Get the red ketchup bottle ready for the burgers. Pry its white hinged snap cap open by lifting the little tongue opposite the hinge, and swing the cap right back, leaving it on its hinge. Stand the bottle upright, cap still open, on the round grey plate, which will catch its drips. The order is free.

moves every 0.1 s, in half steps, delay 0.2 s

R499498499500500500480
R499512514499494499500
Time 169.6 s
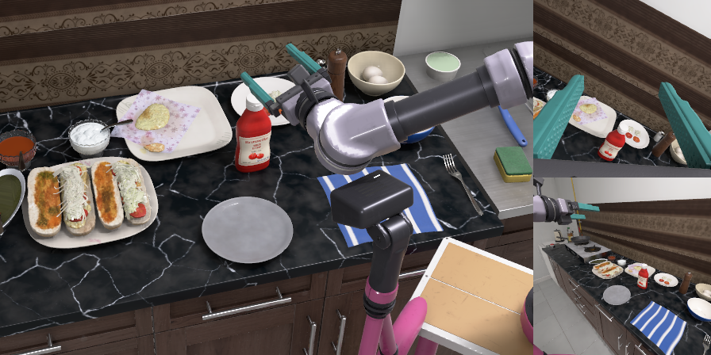C543 R510721550452510587581467548080e631680501

R499534537496486496500
R498552559493480493500
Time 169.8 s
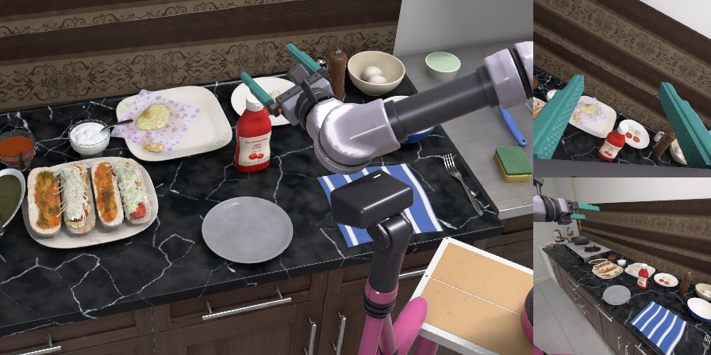C543 R510721550452510587581467549080e631680501

R493564572492474491500
R494572579492472491500
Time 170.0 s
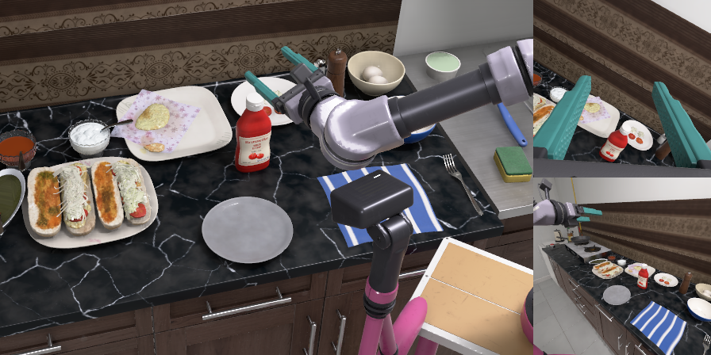C543 R510725555447512584577466554060e632679503

R497574579491470490500
R495574578491470490500
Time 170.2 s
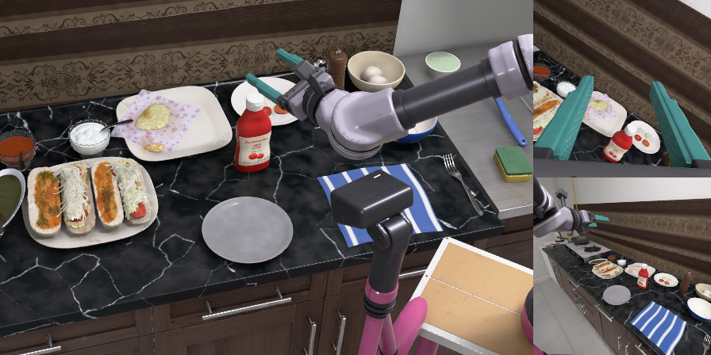C543 R509732563440516578571465561060e633679505

R495574578489470491500
R497560562490476493500
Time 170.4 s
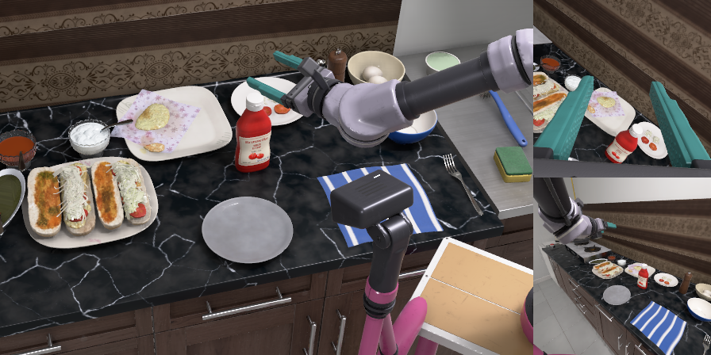C543 R509740572433521571563465570060e634679507

R501536537495486494500
R499516517497492497500
